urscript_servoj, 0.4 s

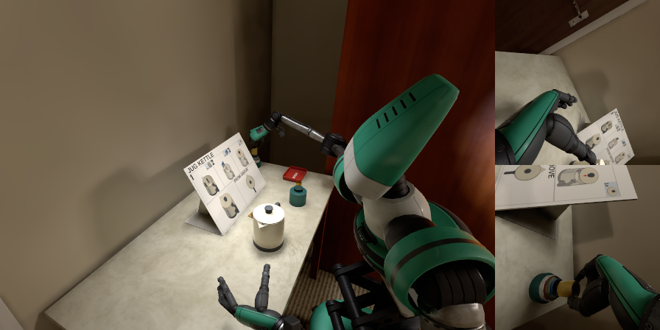R joints -13 84 51 57 99 -67 -75, 465 -758 122, 18 -40 -90, 90 43 0, 17, tips 14 23 124, 15 66 125, 7 45 62, -10 43 56, -22 42 51. L joints 10 26 12 133 81 -50 70, 504 140 173, 16 -98 13, -96 -12 27, 96, tips 15 12 123, 21 -106 124, 4 -106 125, -13 -107 122, -28 -104 102. Torso joints 114. Base. Camera 480 569 705, 2 -89 -46, -100 -1 -2
servoj([-0.2237, 1.4619, 0.8877, 0.9955, 1.7330, -1.1698, -1.3134]) # right
rq_move(210) # right
set_thumb([0.014, 0.023, 0.124]) # right
set_index([0.015, 0.066, 0.125]) # right
set_middle([0.007, 0.045, 0.062]) # right
set_ring([-0.010, 0.043, 0.056]) # right
set_little([-0.022, 0.042, 0.051]) # right
servoj([0.1745, 0.4564, 0.2170, 2.3237, 1.4132, -0.8726, 1.2272]) # left
rq_move(0) # left
set_thumb([0.015, 0.012, 0.123]) # left
set_index([0.021, -0.106, 0.124]) # left
set_middle([0.004, -0.106, 0.125]) # left
set_ring([-0.013, -0.107, 0.122]) # left
set_little([-0.028, -0.104, 0.102]) # left
set_torso([0.114])
set_base([0.000, 0.000, 0.0000])

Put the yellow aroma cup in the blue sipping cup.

servoj([-0.2289, 1.4540, 0.8649, 1.0010, 1.7467, -1.1444, -1.3190]) # right
rq_move(250) # right
set_thumb([0.016, 0.039, 0.121]) # right
set_index([0.017, 0.051, 0.121]) # right
set_ring([-0.010, 0.043, 0.055]) # right
set_little([-0.022, 0.041, 0.052]) # right
